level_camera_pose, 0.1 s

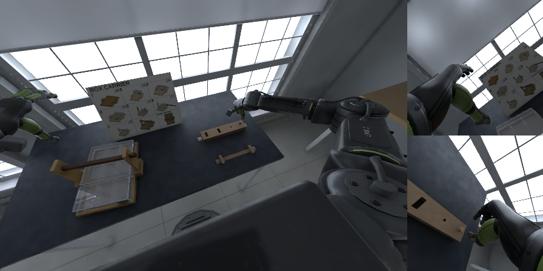R 207 549 550, 29 95 10, -33 0 94, 22, tips 15 21 124, 15 72 125, 7 44 74, -10 40 66, -22 39 60. L -459 303 292, -7 82 57, 11 57 -81, 96, tips 15 20 118, 21 -114 120, 4 -114 121, -13 -115 117, -28 -112 97. Base. Camera 660, 0 81 59, 100 0 0
R552637388529595510467500594022t500500500i500500500m500500500r500500500l500500500 L385576323493582557511557419096t500500500i500500500m500500500r500500500l500500500 B500500500

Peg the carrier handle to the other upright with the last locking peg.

R553641387529595510465500594021i499500500 Lt500500501l500499499
